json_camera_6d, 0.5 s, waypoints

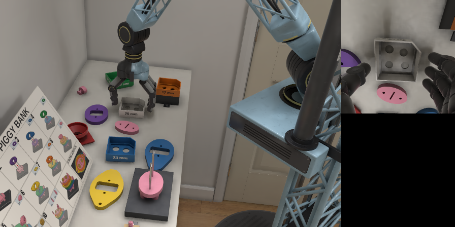R -141 -46 1496, -6 83 56, 100 6 3, 107, tips 0 -66 176, 30 65 178, 0 64 178, -30 65 178. Camera 866, 7 -82 -56
{"arm": {"position": [-0.141, -0.046, 1.496], "rotation": [0.012, -0.560, 0.829, 0.998, 0.060, 0.027], "gripper": 0.107, "thumb": [0.000, -0.066, 0.176], "index": [0.030, 0.065, 0.178], "middle": [0.000, 0.064, 0.178], "ring": [-0.030, 0.065, 0.178]}}

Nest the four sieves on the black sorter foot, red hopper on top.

{"arm": {"position": [-0.143, -0.029, 1.508], "rotation": [0.012, -0.560, 0.829, 0.998, 0.063, 0.028], "gripper": 0.082, "thumb": [0.000, -0.054, 0.175], "index": [0.030, 0.049, 0.178], "middle": [0.000, 0.049, 0.178], "ring": [-0.030, 0.048, 0.178]}}
